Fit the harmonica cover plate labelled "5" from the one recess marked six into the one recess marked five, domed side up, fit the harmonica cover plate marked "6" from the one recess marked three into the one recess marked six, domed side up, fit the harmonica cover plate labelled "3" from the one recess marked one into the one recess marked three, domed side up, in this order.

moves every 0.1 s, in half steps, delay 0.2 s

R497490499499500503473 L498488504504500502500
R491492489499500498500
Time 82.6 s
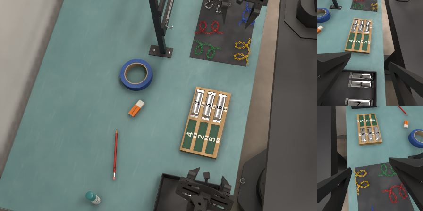C568 R520824443469571436405480524066 L499825324517573566591514460066

R482496471498498492500
R469500446496496482500
R455500422493496474500
R443502403495498468500
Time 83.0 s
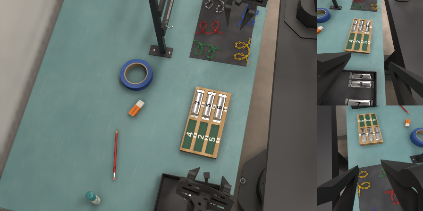C568 R519825441472571436404484524039 L499825324518573566591514460066

R437504389494498466500
R432510380495496465500
R431516378494496464500
R435524382494496464500
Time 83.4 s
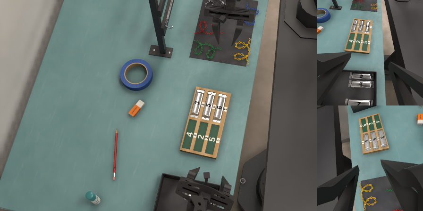C568 R511827426487574434403504524039 L499825324518573566591514460066

R442530390497496464500
R452536405498496466500
R462538422499496468500
R475536443501498474500
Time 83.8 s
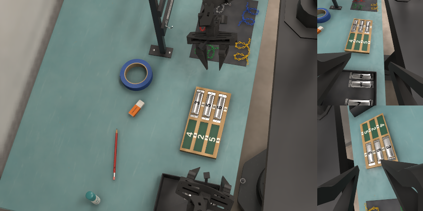C568 R502833408504574433406527523039 L499825324518573566591514460066

R483530461501498483500
R489518474499498491500
hold
hold
